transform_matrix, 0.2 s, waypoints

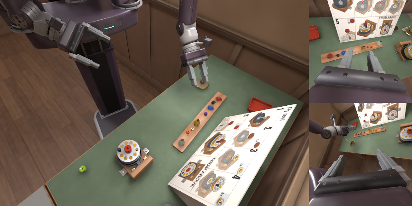R 274 -2 331, 42 73 -54, 61 -67 -43, 94. L 458 326 197, 74 -7 -67, -8 -100 1, 44. Base. Camera 781 -60 676, -52 28 -81, 47 88 1
right matrix: 0.676 0.609 0.415 0.274 0.153 -0.667 0.729 -0.002 0.721 -0.429 -0.545 0.331; gripper: 0.094
left matrix: 0.671 -0.083 0.737 0.458 -0.048 -0.996 -0.068 0.326 0.740 0.010 -0.673 0.197; gripper: 0.044
base: 0.000 0.000 0.000

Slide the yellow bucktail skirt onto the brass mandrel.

right matrix: 0.676 0.610 0.414 0.274 0.153 -0.666 0.730 -0.003 0.721 -0.430 -0.544 0.331
left matrix: 0.686 -0.092 0.722 0.492 -0.064 -0.996 -0.066 0.313 0.724 -0.001 -0.689 0.162; gripper: 0.032
